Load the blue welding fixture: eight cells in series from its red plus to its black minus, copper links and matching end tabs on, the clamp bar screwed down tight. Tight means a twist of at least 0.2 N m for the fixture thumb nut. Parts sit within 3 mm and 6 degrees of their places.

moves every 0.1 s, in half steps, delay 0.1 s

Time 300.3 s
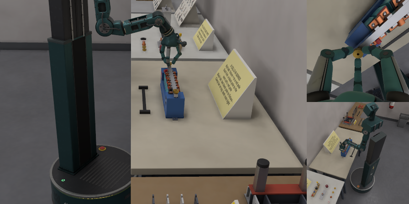C526 R531677737500600500404500471033t500475652i520512652m477513651e449629729

Ri503502501
R500500500500482500500
R499500498500452500500m499500500
R499500498500426500500
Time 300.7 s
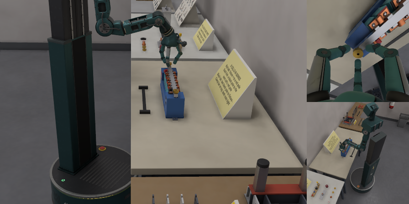C526 R531677737500600500407500462042t500471652i526515652m475514652e449629729

R500500500500412500500
R502500499500406500500
R502498499500404500500
R502498499501404502500
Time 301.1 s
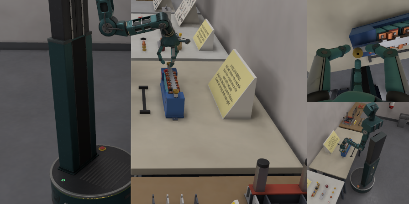C526 R531677737500600499448500415042t500471652i526515653m475515652e457628728

R502500499501404502500
R502500499501426502500
R500500500500462500500
R500498500500490500500t500505500i496497500m504498500
